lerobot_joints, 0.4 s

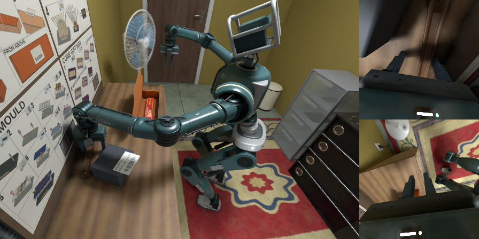R joints 104 33 -84 87 101 -103 -57, 491 -148 162, 1 2 -100, -92 -40 -2, 24. L joints 88 58 -87 55 88 -88 -65, 534 523 14, 3 1 -100, 87 48 4, 70. Torso joints 252. Base. Camera 81 884 634, 20 -74 -64, -93 -35 11
{"right_j1.pos": 103.8, "right_j2.pos": 33.1, "right_j3.pos": -83.8, "right_j4.pos": 87.3, "right_j5.pos": 101.3, "right_j6.pos": -102.9, "right_j7.pos": -57.4, "right_grip.pos": 22, "left_j1.pos": 87.8, "left_j2.pos": 58.4, "left_j3.pos": -87.3, "left_j4.pos": 54.8, "left_j5.pos": 87.9, "left_j6.pos": -88.2, "left_j7.pos": -64.6, "left_grip.pos": 64, "t1.pos": 251.8, "forward.pos": 0.0, "left.pos": 0.0, "turn_left.pos": 0.0}

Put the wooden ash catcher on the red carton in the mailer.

{"right_j1.pos": 103.8, "right_j2.pos": 32.9, "right_j3.pos": -83.9, "right_j4.pos": 87.0, "right_j5.pos": 101.3, "right_j6.pos": -103.0, "right_j7.pos": -57.4, "right_grip.pos": 22, "left_j1.pos": 87.5, "left_j2.pos": 58.2, "left_j3.pos": -87.3, "left_j4.pos": 54.3, "left_j5.pos": 87.9, "left_j6.pos": -87.4, "left_j7.pos": -64.9, "left_grip.pos": 50, "t1.pos": 251.5, "forward.pos": 0.1, "left.pos": 0.0, "turn_left.pos": 0.0}
